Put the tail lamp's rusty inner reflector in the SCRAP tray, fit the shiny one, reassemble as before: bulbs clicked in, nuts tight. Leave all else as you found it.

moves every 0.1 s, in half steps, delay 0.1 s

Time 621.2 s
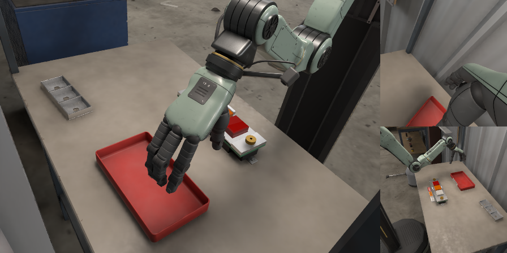C540 R512604346500600500435500424115t519487648i527625649m505626650r484626645e580583429

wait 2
Ri501500500m501500500r500488501
Ri502500500m502500500r500451492
Ri503500500m502500500r502430465
Rm502500500r503442438
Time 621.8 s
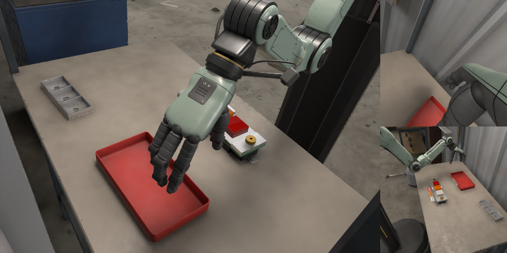C540 R512604346500600500435500424115t519487648i529625649m507626650r483590643e580583429

Rr503474446
Rr501495471
hold
Ri500499500
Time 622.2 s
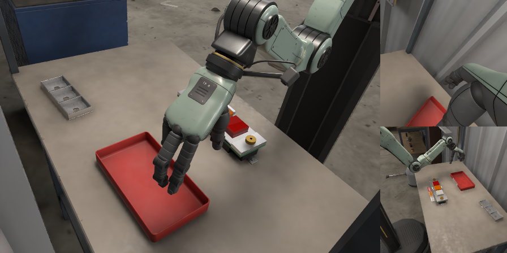C540 R512604346500600500435500424115t519487647i530625649m508626650r486548581e580583429

R505500507t500504501i500494501m500496500r500500499
R512502517500504500500t500507501i500491501m500493500
R525504538500508500500t500510501i500489500m500490500
R540506562500510500500t500510500i500490500m500490500
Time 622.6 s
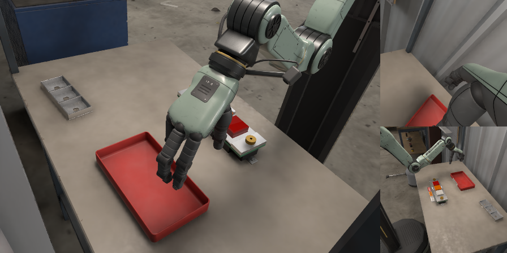C540 R515604351500600500433500426103t520494649i530615650m508619650r487548580e583586433

R551508579500514500500t500510500i500490500m500489500
R558510588500516500500t500510500i500490500m500489500
R560510590502516498500t500510500i500489500m500489500
R560512592502516498500t500511500i500489500m500489500
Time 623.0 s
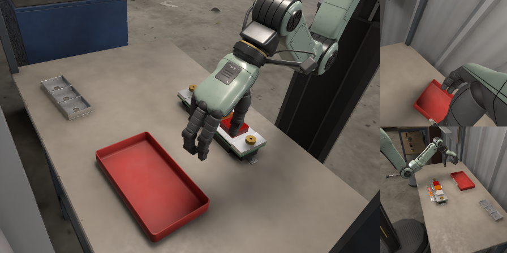C540 R525605366499600499426499433080t520506649i530603650m508606650r487548580e593591443

R558512590502516498500t500511500i500489500m500489500
R560512592502516498500t500510500i500489500m500489500
R560510592502516498500t500510500i500490500m500490500
R560510592502516500500t500509500i500495500m500490500
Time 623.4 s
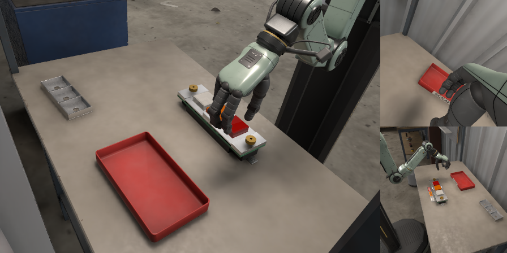C540 R539608389500600499417499444050t520520649i530587650m508590650r487548580e611597463

R556510588502514500500t500509500i500496500m500495500
R553510581502514498500t500503500m500496500
R542510564500512498500t500503500
R528508543502508498500t500503499i500497499m500497499
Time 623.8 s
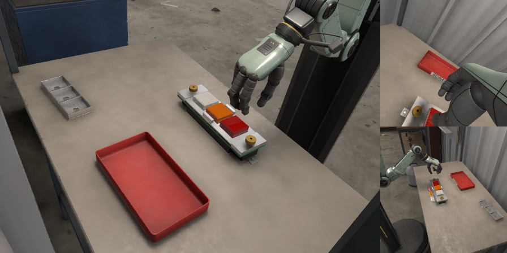C540 R550610406500600499412499452037t520527649i530583650m508584650r487548580e627595479

R514504521t501511498i500494499m500494499r500500497
Rt500501500i500499500m500499500r500501500
R500500500500500500500i500502501m500502501r500500501
hold
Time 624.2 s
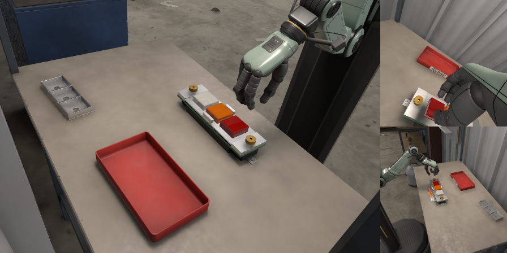C540 R552610409500600500411500454031t520531648i530581650m508582650r487549579e629595482

hold
R491502505500502500500
R481504514500504500500
R466508525500508500500
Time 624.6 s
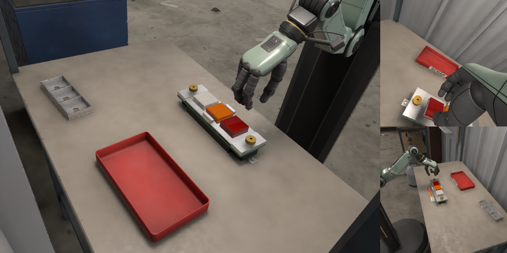C540 R550611411500600500411500455034t520530649i530582650m508583650r487548580e629595481

R450512538500514500500
R439516553500518500500
R430518562502520500500
R428520568502520502500
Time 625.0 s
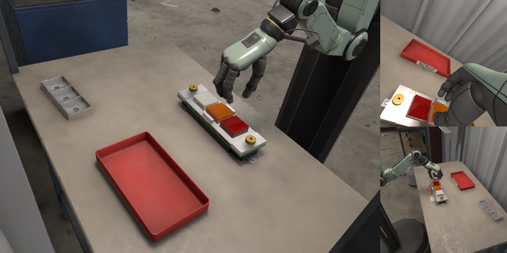C540 R537614421501600500406501467034t520530649i530582650m508583650r487548580e629595476

R431520572500522502500
R437522579502522502500
R438522581502522500500
R445520577502522502500
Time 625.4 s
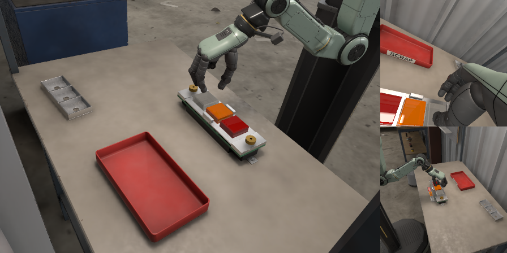C540 R525618436501600500402500480034t520530649i530582650m508583650r487548580e628596472

R455518572502520502500
R469512557502516502500
R478508540502512500500
R488506523
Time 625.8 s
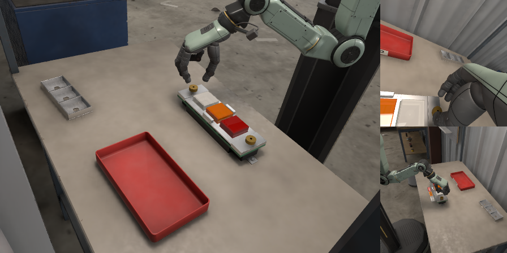C540 R515622450500600499400500494034t520530649i530582650m508583650r487548580e624596468

hold
hold
hold
hold
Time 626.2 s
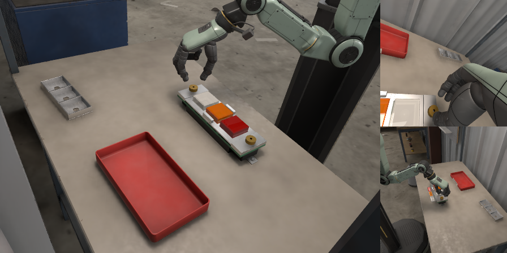C540 R514622451500600500400500495034t520530649i530582650m508583650r487548580e623596468

B496500500
B486500500
B477500500
B478500500
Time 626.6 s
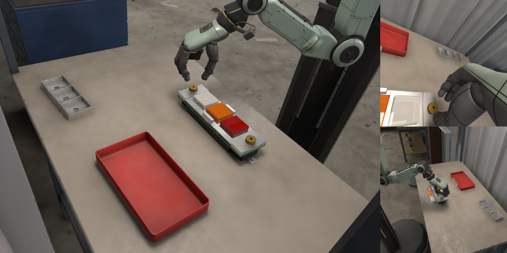C540 R517622455501600500400501495034t520530649i530582650m508583650r487548580e627596472

B489500500
hold
hold
hold
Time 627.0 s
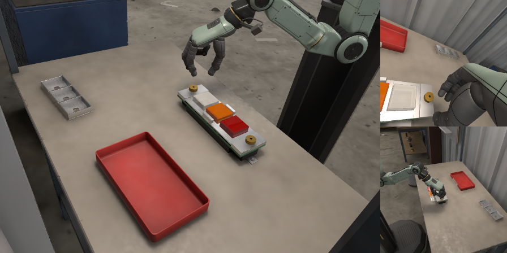C540 R520622457500600500400500495034t520530649i530582650m508583650r487548580e629596474

hold
hold
hold
hold
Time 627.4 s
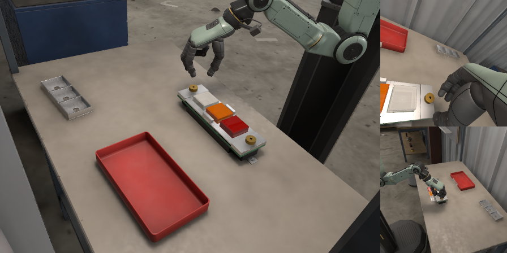C540 R520622458500600500400500495034t520530649i530582650m508583650r487548580e629596474

hold
R500500500
R500500500
R493504491
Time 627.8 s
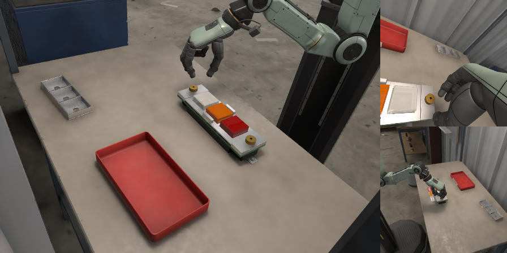C540 R520622458500600500400500495034t520530649i530582650m508583650r487548580e629596474

R484512480
R476528472
R476540472
R484540482
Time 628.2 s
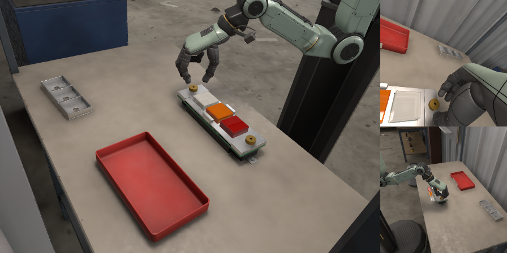C540 R515628452501600500400501495034t520530649i530582650m508583650r487548580e625597474

R488532495500502502500
R486518501
R482504500
R486500499i501501500
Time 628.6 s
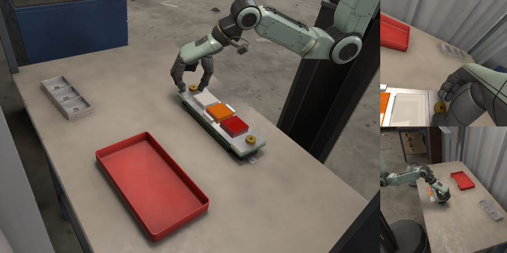C540 R513632452500600500400500496037t520527649i530582650m508583650r487548580e624597474

hold
Rt500507499
Rt500509499
R498502502t500510499
R493502511t501511499
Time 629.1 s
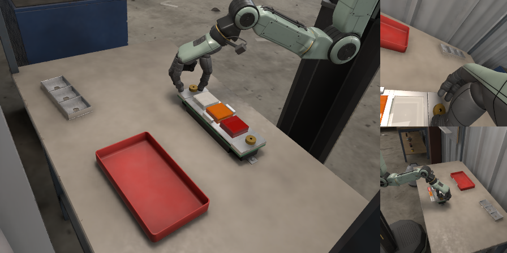C540 R512632452500600500400500496040t519523649i531583650m508583650r487548580e623597474

R486500521t501512499
R478500520t499513498
R471500513t498515498
R466500501t500517497
